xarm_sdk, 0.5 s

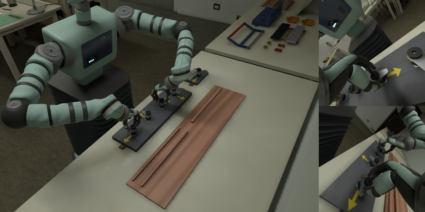R 435 -159 55, 0 -1 -100, 8 100 -1, 30, tips 13 18 104, 20 61 105, 5 61 105. L 438 55 51, 0 0 -100, 96 27 0, 34, tips 13 -16 104, 21 -63 105, 6 -63 105. Base. Camera 991 -681 795, -47 60 -65, 81 58 -5
right.set_servo_cartesian([435.4, -159.0, 54.6, -179.3, -0.1, 175.1])
right.set_gripper_position(315)
right.move_thumb(12.8, 18.4, 104.4)
right.move_index(20.3, 60.7, 105.2)
right.move_middle(5.2, 60.9, 105.3)
left.set_servo_cartesian([438.0, 55.0, 50.9, 179.9, 0.1, 105.9])
left.set_gripper_position(360)
left.move_thumb(13.4, -16.3, 104.0)
left.move_index(20.6, -62.9, 104.9)
left.move_middle(5.8, -63.2, 104.8)
base.move(0.0, 0.0, 0.0)

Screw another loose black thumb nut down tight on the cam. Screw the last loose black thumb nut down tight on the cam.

right.set_servo_cartesian([436.2, -157.5, 50.7, -179.9, -0.2, 209.1])
right.set_gripper_position(176)
right.move_thumb(13.0, 27.6, 103.4)
right.move_index(19.4, 54.4, 104.3)
right.move_middle(5.2, 54.2, 104.3)
left.set_servo_cartesian([438.2, 55.4, 50.8, 179.9, 0.1, 105.9])
left.set_gripper_position(362)
left.move_thumb(13.1, -16.0, 103.8)
left.move_index(20.6, -62.8, 104.8)
left.move_middle(5.8, -63.0, 104.8)
base.move(-0.1, 0.1, 0.0)
